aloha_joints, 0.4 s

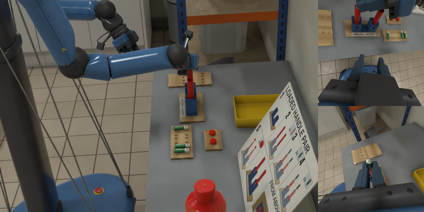R joints -14 8 82 50 -70 106, 510 54 163, 17 78 -60, 98 -21 -1, 13. L joints -32 -29 127 0 -63 19, 340 55 179, 49 -30 -82, -27 -94 19, 36. Torso joints 785. Base. Camera 509 -1600 1075, -6 84 -54, 100 2 -8
[-0.551, -0.505, 2.218, 0.005, -1.100, 0.329, 0.38, -0.239, 0.138, 1.430, 0.879, -1.214, 1.856, 0.14, 0.785, 0.000, 0.000, 0.000]

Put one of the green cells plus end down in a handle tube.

[-0.550, -0.505, 2.218, 0.005, -1.099, 0.328, 0.38, -0.239, 0.140, 1.428, 0.878, -1.213, 1.856, 0.30, 0.785, 0.000, 0.000, 0.000]
